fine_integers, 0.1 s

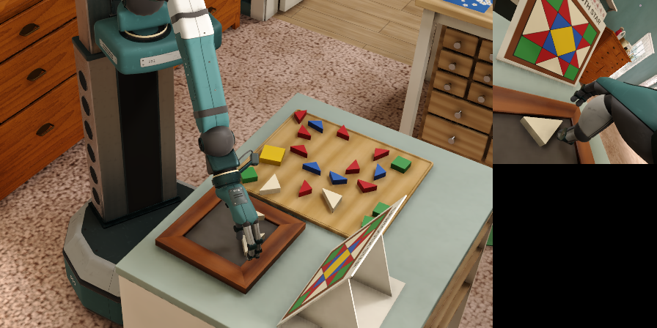R 742 -84 62, 19 -3 -98, 97 -14 19, 61, tips 15 9 125, 24 85 126, 7 85 126. Base. Camera 1789 -756 1352, -64 41 -65, 51 86 4
74214,-8406,6234,22609,19579,1861,6143,1468,864,12471,2406,8483,12593,674,8529,12570,0,0,0

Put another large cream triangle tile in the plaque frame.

74002,-8294,6032,22647,19549,1866,6175,1479,827,12471,2403,8505,12593,680,8549,12573,2,0,5
